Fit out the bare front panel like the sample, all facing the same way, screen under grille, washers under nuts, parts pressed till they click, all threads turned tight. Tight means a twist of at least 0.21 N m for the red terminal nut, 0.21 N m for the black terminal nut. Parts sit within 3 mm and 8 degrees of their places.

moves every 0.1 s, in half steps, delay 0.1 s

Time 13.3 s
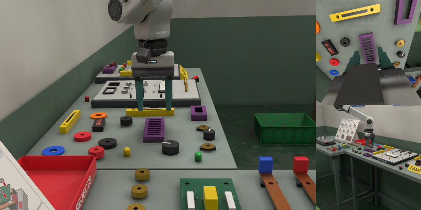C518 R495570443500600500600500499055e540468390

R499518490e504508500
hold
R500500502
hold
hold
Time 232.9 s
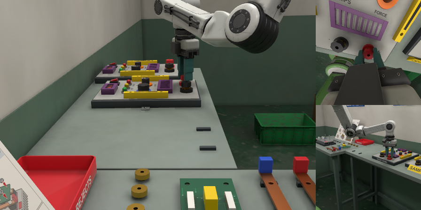C518 R519570529500600500486500599029e549521452

R500500500500610500500e437460480
R500500500500612500500
R500500500498612500500
R502500500500610500500
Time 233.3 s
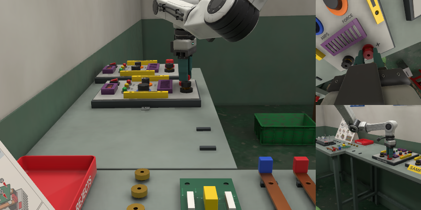C518 R519570529500600500554500584029e536512448

R502500500500610500500e444452494
R502500500500612500500
R500500500500612500500
R500500500500612500500
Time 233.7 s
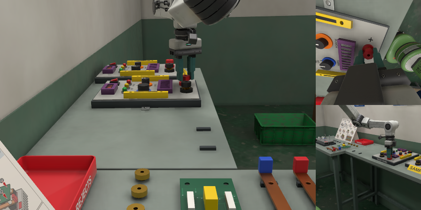C518 R519570529500600500600500507029e525502447

R500500500500610500500
R502500500500610500500e457450511
R502500500500612500500
R500500500500610500500
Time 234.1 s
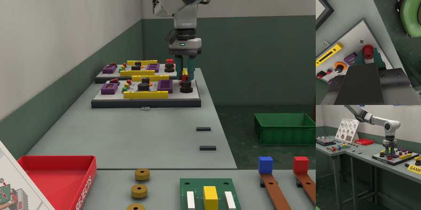C518 R519570529500600500574500432029e517492449

R500500500500594500500
R500500500500576500500
R500500500500556500500
R500500500500540500500
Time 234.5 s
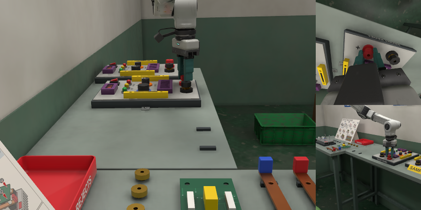C518 R519570529500600500534500406029e513486451

R500500500500522500500
hold
hold
R500500500500502500510
R500500500500502500507
